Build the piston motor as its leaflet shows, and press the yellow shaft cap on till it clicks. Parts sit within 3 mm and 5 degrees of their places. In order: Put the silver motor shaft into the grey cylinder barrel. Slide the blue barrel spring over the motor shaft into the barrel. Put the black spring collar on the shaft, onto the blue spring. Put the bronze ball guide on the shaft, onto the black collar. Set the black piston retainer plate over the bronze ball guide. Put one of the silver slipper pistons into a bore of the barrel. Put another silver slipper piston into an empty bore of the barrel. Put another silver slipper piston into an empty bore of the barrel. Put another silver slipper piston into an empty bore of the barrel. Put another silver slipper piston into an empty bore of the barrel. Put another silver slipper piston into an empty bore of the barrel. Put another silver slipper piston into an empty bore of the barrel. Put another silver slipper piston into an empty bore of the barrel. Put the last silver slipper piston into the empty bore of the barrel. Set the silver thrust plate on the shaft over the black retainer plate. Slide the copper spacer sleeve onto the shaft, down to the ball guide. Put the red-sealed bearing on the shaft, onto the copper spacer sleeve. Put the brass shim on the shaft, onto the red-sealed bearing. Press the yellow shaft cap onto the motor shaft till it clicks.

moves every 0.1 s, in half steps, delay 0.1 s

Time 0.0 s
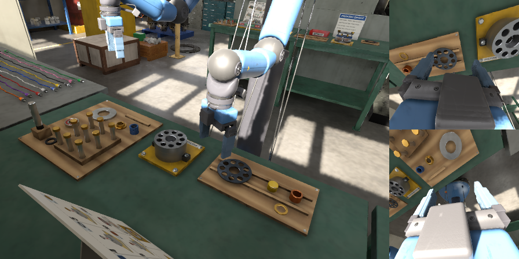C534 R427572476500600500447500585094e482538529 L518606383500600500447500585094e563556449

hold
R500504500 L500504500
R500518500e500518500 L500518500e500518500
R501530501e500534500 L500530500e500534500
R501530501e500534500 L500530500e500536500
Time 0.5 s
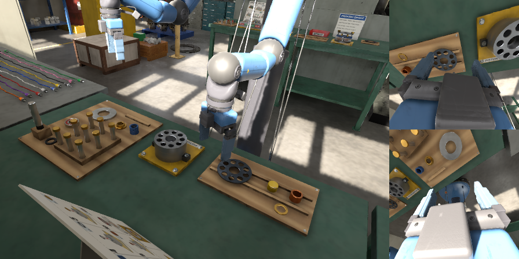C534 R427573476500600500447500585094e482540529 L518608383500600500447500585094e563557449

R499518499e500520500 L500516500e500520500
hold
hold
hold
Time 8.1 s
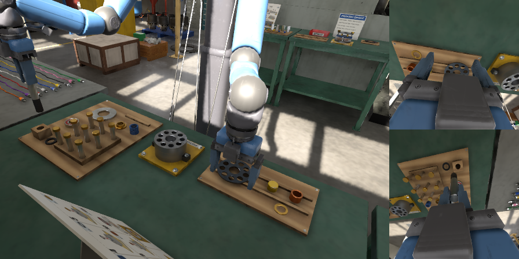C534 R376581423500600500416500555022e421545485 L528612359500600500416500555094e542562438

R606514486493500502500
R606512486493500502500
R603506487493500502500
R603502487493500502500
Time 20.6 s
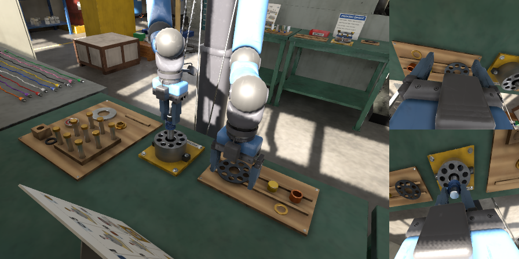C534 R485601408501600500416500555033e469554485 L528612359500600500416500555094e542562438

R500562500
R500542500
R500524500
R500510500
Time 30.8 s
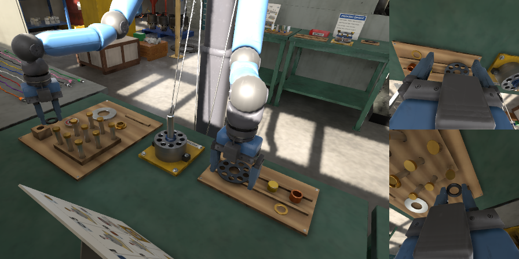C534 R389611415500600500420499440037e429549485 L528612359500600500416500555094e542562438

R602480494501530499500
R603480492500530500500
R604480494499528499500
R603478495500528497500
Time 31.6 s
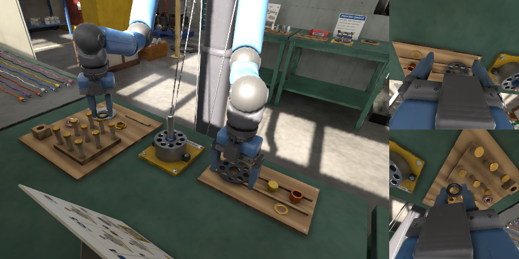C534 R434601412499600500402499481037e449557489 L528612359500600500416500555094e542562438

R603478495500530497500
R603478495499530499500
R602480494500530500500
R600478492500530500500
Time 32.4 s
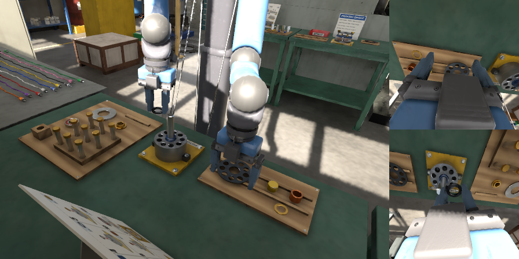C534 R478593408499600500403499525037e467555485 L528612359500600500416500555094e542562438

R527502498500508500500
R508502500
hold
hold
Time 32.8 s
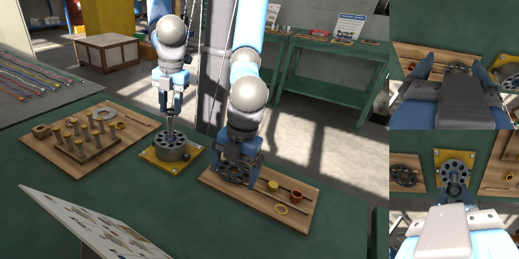C534 R485594408499600500405499532037e470553484 L528612359500600500416500555094e542562438

hold
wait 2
R500498503
hold
hold
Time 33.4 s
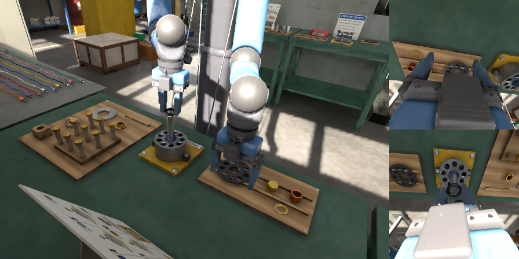C534 R485594408499600500405499532037e470554484 L528612359500600500416500555094e542562438

R500500500
R501504499501500499500
R501510499503500497500
R500516500
R500522500
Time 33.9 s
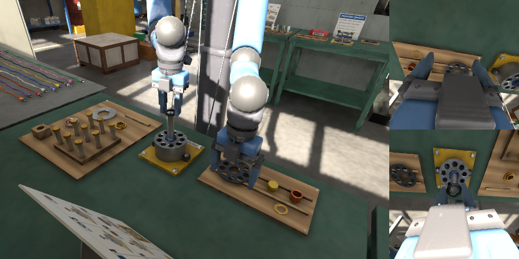C534 R485595408500600501405500532037e469553484 L528612359500600500416500555094e542562438

R500540503
R500558503
R500568500
R500568500
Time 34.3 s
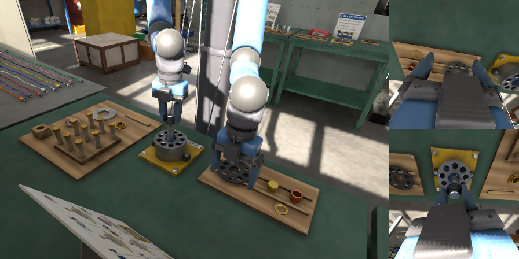C534 R485602408501600501405500532037e469554485 L528612359500600500416500555094e542562438

R500550500
R500530500
R500512500
hold
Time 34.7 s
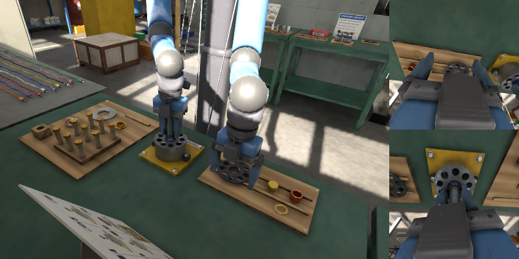C534 R485615408501600501405500532037e469555485 L528612359500600500416500555094e542562438

hold
R500500500500500500510
hold
hold
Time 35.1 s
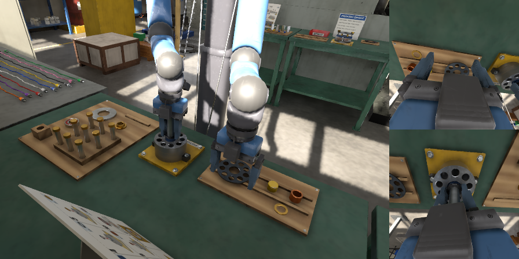C534 R485616408501600501405500532037e469555485 L528612359500600500416500555094e542562438

hold
hold
hold
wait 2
R501484501
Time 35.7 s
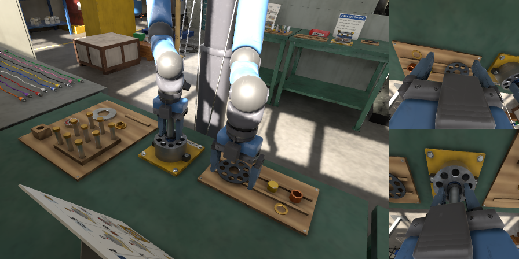C534 R485616408501600501405500532047e469555485 L528612359500600500416500555094e542562438

R501470501
R505472510
R506484522500502500500
R500500547500504500500
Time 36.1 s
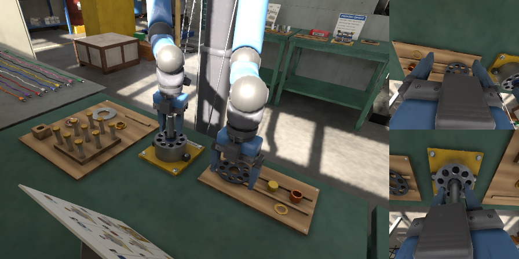C534 R485611408501600501405500532047e469555486 L528612359500600500416500555094e542562438

R485514568500508500500
R459518574500510500500
R433516569500510500497
R417518559500510500500
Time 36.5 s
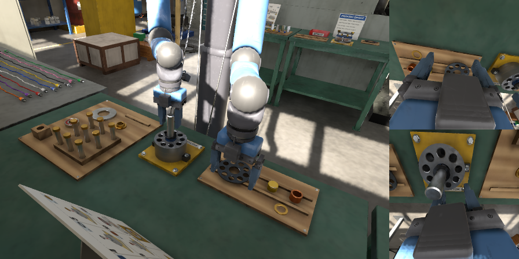C534 R482613421501600501407500537047e466563499 L528612359500600500416500555094e542562438

R411522551500512500500
R410524544500512500500
R408524540500510500500
R408526537500510503500
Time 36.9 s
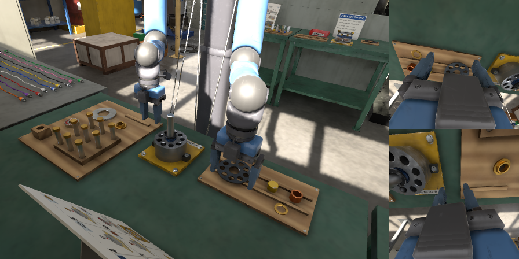C534 R463617433501600500410501544044e460568512 L528612359500600500416500555094e542562438

R406526536500512503500
R408526531499512501500
R413524528499512501500
R437520521
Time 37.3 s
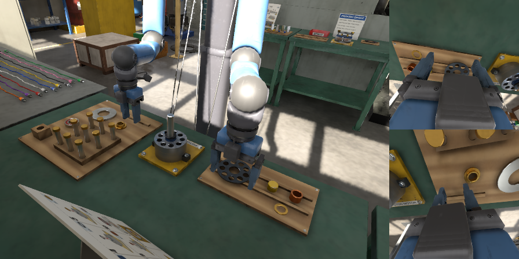C534 R445622440501600500414501551044e456570520 L528612359500600500416500555094e542562438

R461514513
R482508505
hold
hold
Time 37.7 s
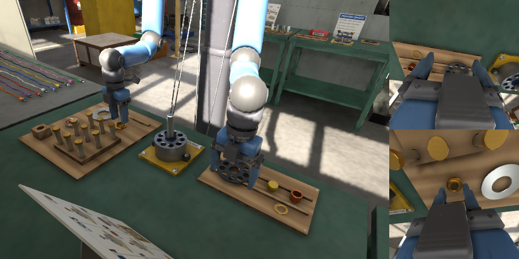C534 R433626445501600499416501554044e454570522 L528612359500600500416500555094e542562438

hold
R500508500
R500518500
R500520500
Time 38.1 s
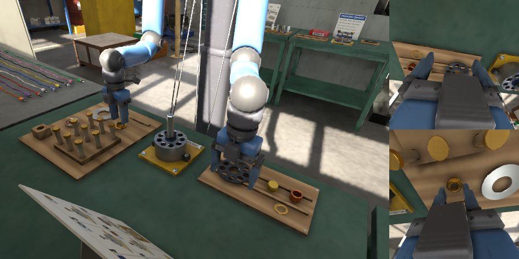C534 R433627445500600499416500554044e454570522 L528612359500600500416500555094e542562438

R500520500
hold
hold
R500500500
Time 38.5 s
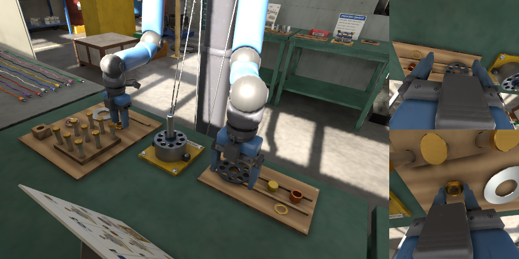C534 R433631444500600499416500554044e454570522 L528612359500600500416500555094e542562438

R501500501501500499460
R501500501501500499460
R500500500500500500460
hold
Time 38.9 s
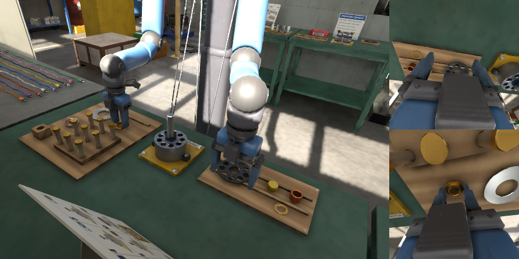C534 R433631445501600500416501554044e454570522 L528612359500600500416500555094e542562438

hold
R500498500500500500490
R500498500500500500490
R500498500500500500490
hold
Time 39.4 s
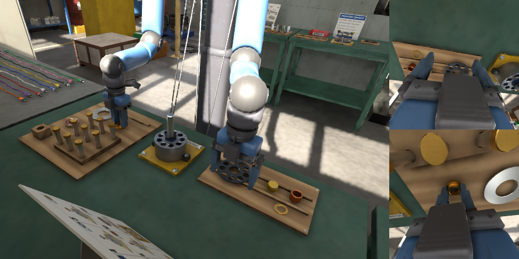C534 R433631444501600500416501554032e454570522 L528612359500600500416500555094e542562438

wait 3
R500486500 L500488503
R501468499 L502480507
R515452490 L505486515503494500500
R533440479 L506498522506488500500
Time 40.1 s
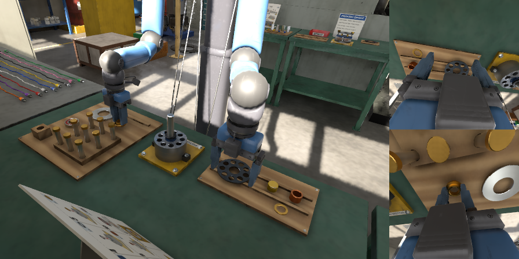C534 R433627444501600500416501554032e454570522 L528610360500600500416500555094e542562438

R550438467 L505504521510480501500
R562442457 L503506517513474504500
R569444452 L503506514514472502500
R572446452 L503506514514472502500
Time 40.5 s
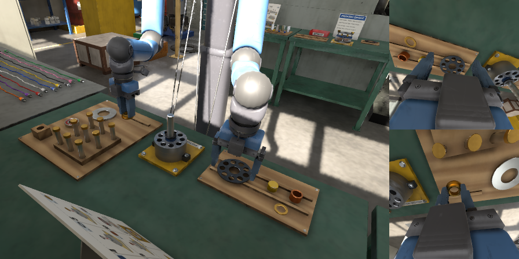C534 R445614436500600500416500554032e455569515 L530610364498600508408495540094e543562438

R573448451 L502506515514470502500
R570448451 L503508517514470502500
R570448451 L503508517514472502500
R572448452 L502508518514472502500
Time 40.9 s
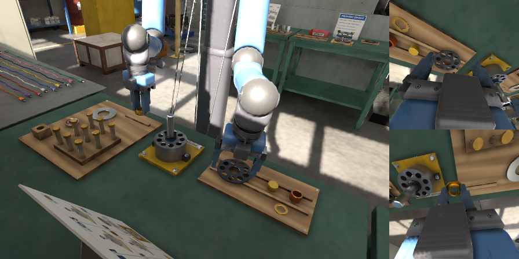C534 R460602425500600500416500554032e459565504 L530612368494598518402491518094e544561437

R573450451497500500500 L502510518514472502500
R572452449494500500500 L502512518513470501500
R570462451499500499500 L502510518513470501500
R565478457503500500500 L504510520514472502495
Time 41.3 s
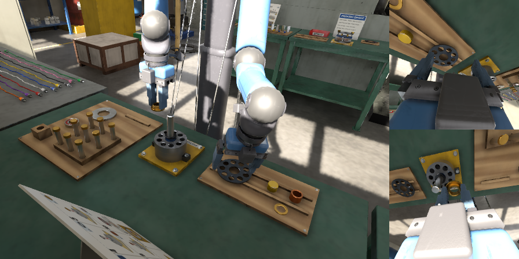C534 R474593415500600498416501554032e465559491 L531614371489596525401489497094e545561436

R547496470503500500500 L502512518514472502500
R526510484 L502512518514472502500
R508510494 L501512520514472502500
L499510518513470501500
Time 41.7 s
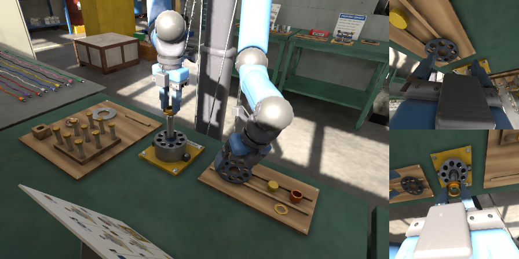C534 R485592407500600500416500554032e469553483 L531617375480592533405489472089e547561436

L501510517513470501500
L502508515514472502500
L500508514514472502500
L500508511514472502500
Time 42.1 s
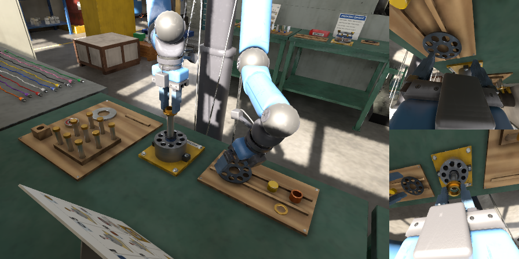C534 R485592408500600500416500554032e470553483 L531620379471588537414493450089e549562437

L500508511514472502500
L500506511514470502500
L499508513513472501500
L500510514510478501500
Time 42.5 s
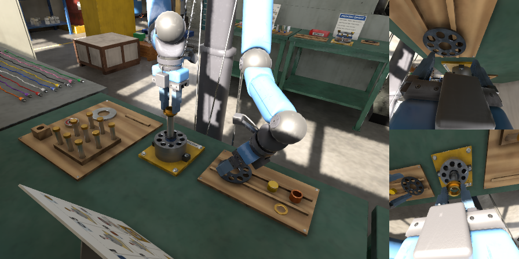C534 R485592407500600500416500554032e470553483 L532622382461584539427498432089e550562438

L503514517506488503500
L506518520501496501500
L505512513
L502504504
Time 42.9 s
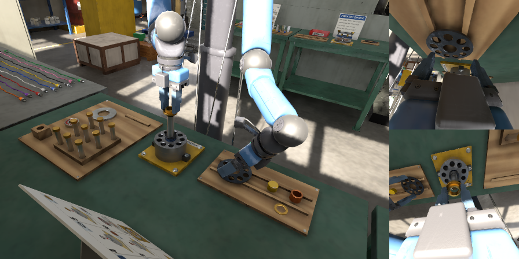C534 R485592407500600500416500554032e469553483 L532625385458582539433500426089e552564441

hold
hold
R501504501
R501510501501500499500
R501516501
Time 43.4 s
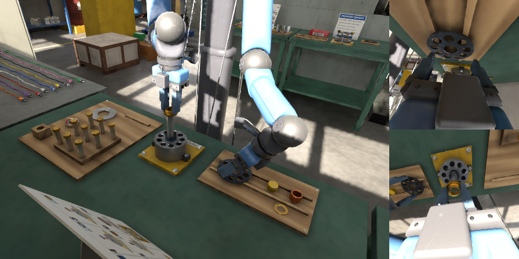C534 R485592408500600500416500554032e470553484 L532625385458582538433500426089e552564441

R500522500
R499538501
R499554501
R500564500
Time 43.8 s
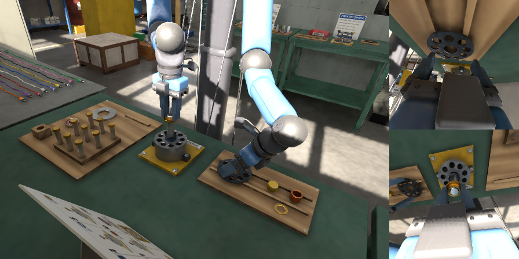C534 R485599408501600501416500554032e469554484 L532625385458582538433500426089e552564441

R500562500
R500546500
R500528500
hold
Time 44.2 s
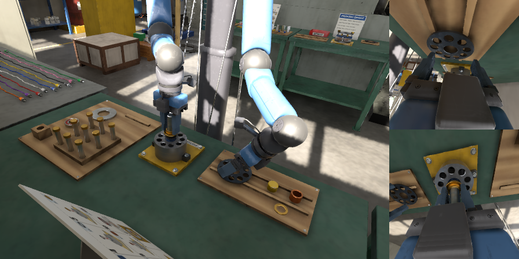C534 R485611407501600501416500554032e469555486 L532625385458582538433500426089e552564441

hold
R500498500
hold
R500500500500500500510
R500500500500500500508
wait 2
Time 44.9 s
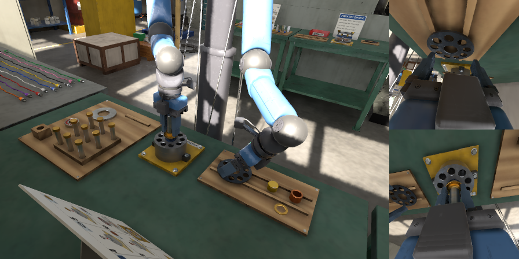C534 R485612408501600501416500554032e469555486 L532625385458582538433500426089e552564441

hold
hold
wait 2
R500482503 L500508500
R500462500 L500516500
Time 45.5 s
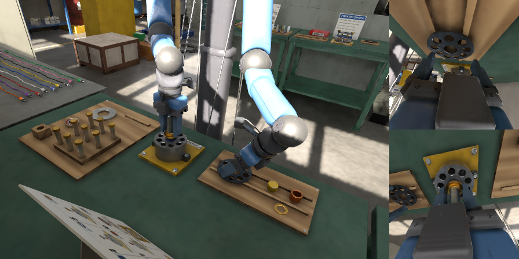C534 R485612408501600501416500554040e469555486 L532625385458582538433500426089e552564441

R498440490 L500520500
R491426481 L500518500500498500460
R475440471 L499512499500498500460
R456466465 L500504500500500500460
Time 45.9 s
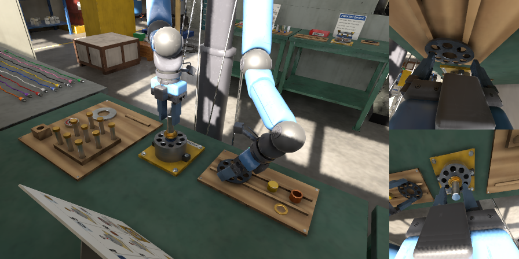C534 R483599405501600500416501554040e469553483 L532629385457582538433500426089e552563440

R429496480 L499500499500500500460
R407516500499500501494 L499500499500500500490
R400528522 L500500500500500500490
R402530534 L499500501500500500490
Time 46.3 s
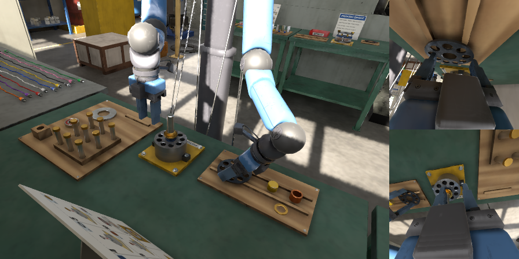C534 R467599402500600500416500555040e463551480 L532629385457582539433500426082e552563440

R405532546
R410530550
R414530551
R420530551
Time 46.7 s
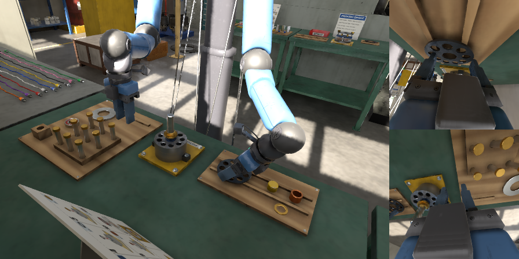C534 R449605411501600500416501554034e455558490 L532629385457582539433500426082e552563440

R441524540
R464516524
R483508512
hold
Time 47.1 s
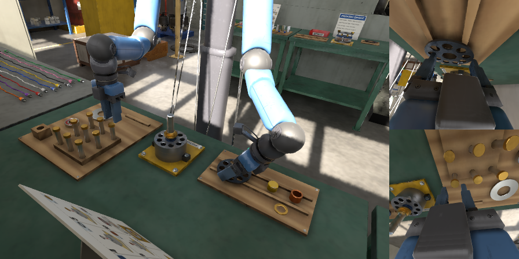C534 R435610420501600500416501554034e451562498 L532629385457582539433500426082e552563440

hold
R501500499
L500498500
L500486500
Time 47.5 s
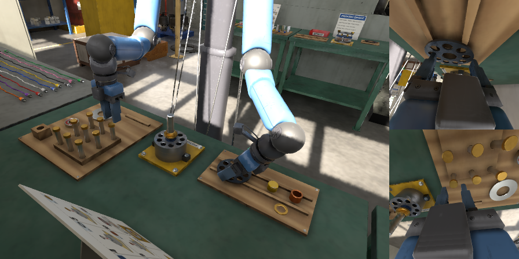C534 R435610420500600500416500554034e451562498 L532629385457582539433500426082e552563440

L497468500499498499500
L482446505492492500500
L461428513486484500500
L441424522487478502500
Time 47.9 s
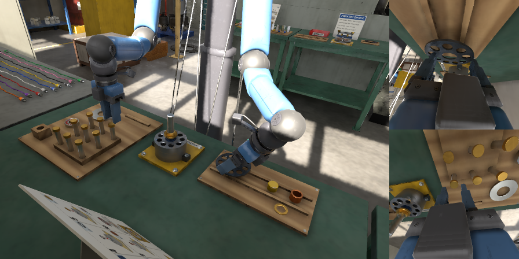C534 R435610420500600500416500554034e451562498 L530621385456583533437497423082e551565444

L429426527493474504500
L423428527499474507500
L423430527502476507500
L423432530504478507500
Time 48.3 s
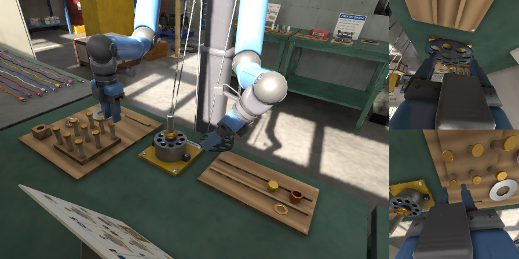C534 R435610420500600500416500555034e451562498 L514605391449584520452492412082e548569457

L422432531506480505500
L418438533507482501500
L416450534508482500500
L415472535510480498500
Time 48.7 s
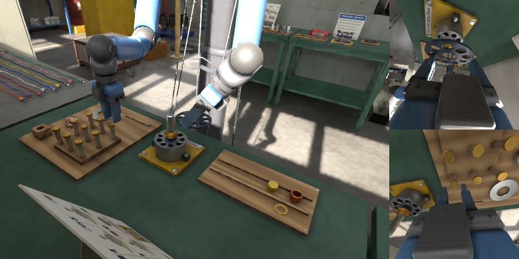C534 R435610420500600500416500554034e451562498 L499592398445582516465494407082e546570463

L419494531510480498500
L444510522506486500500
L473520511
L492516503
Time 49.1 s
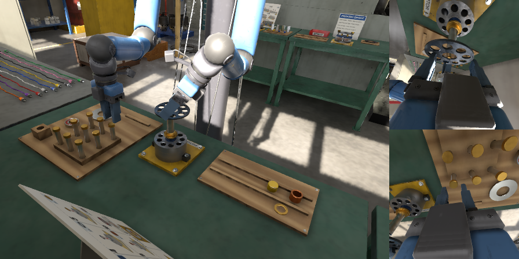C534 R435610420500600500416500554034e451562498 L482591405444582513478500402082e544571466

hold
hold
L500498500
hold
hold
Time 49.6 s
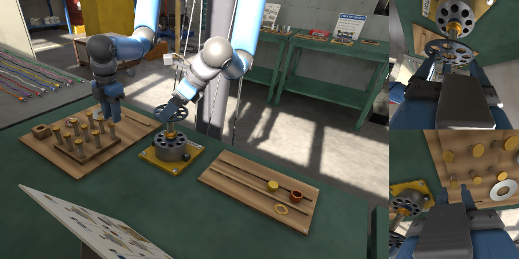C534 R435610420500600500416500554034e451562498 L482592405444582513478500402082e544571467

L500498500
hold
L500498500
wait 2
L500502500
L501508501
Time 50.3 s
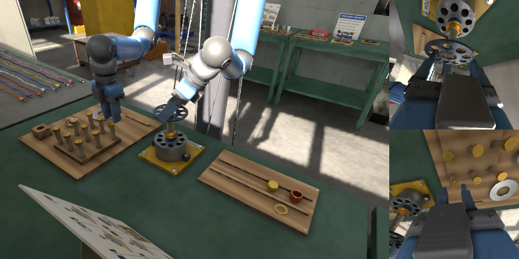C534 R435610420500600500416500554034e451562498 L482592405444582513478500402082e544571467

L501514501500500503500
L501522501
L500536500500500500500
L500548500
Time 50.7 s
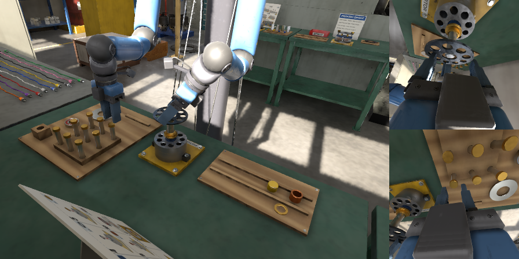C534 R435610420500600500416500554034e451562498 L482595405443581513478500403082e545571468

L500556500
L501556501
L501542501
L501524501
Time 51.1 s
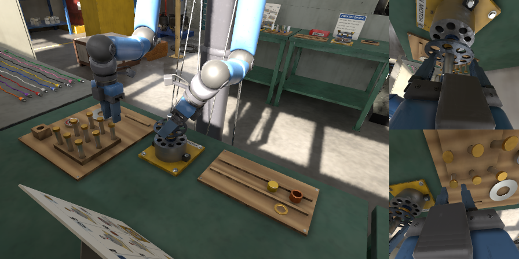C534 R435610420500600500416500554034e451562498 L481607405443581513478500403082e545571470

L500510500
L500502500
hold
hold
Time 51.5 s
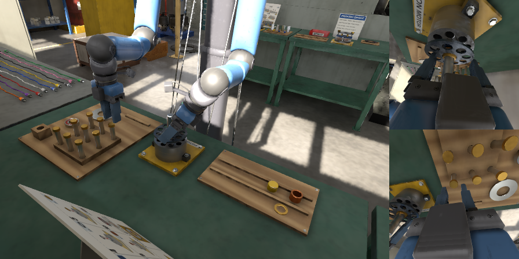C534 R435610420500600500416500554034e451562498 L482611405443581513478500403082e546571471

L500500500500500500510
L500500500500500500505
hold
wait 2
L501498501
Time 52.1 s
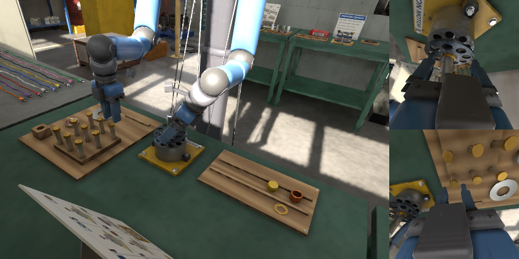C534 R435610420500600500416500554034e451562498 L482611405443581513478500403087e546571471

hold
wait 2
R500508500 L500484500
R500518500 L500470500
R501520501 L508472497499502499500
